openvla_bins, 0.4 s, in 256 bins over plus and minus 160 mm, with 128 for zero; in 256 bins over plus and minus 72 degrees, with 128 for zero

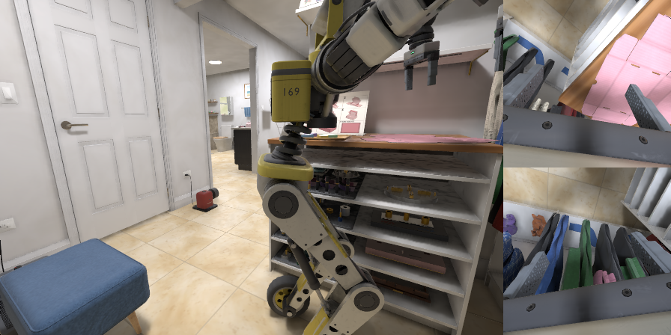R 556 -217 423, 13 97 20, 11 -22 97, 110. L 590 -293 753, 13 97 21, 10 -22 97, 110. Base. Camera 957, -2 -98 -22

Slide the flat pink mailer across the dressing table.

128 128 128 128 128 128 255 128 128 128 128 128 128 255 128 128 143
